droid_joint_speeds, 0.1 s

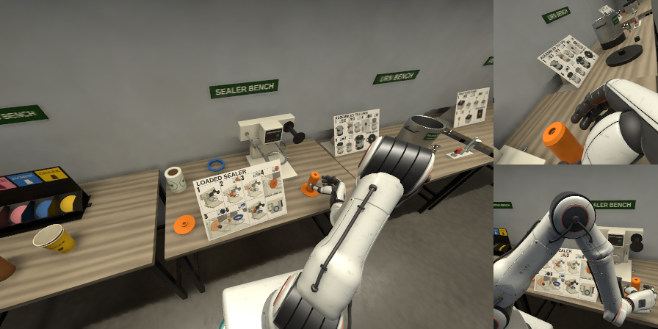R joints 52 40 125 130 68 -116, 573 -381 108, 87 24 -42, 27 -96 0, 70, tips 21 22 177, 30 113 178, 6 113 178, -18 112 173, -39 115 155. Torso joints 556. Base. Camera 23 137 829, 72 -15 -67, -21 -98 0

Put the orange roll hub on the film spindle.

[-0.17, 0.14, -0.13, 0.19, -0.01, -0.05, 0.54, 0.001, -0.028, 0.004, 0.000, 0.000, 0.000, 0.000, 0.000, 0.000, 0.000, 0.000, 0.000, 0.000, 0.000, 0.000, 0.000, 0.000, 0.000, 0.00]
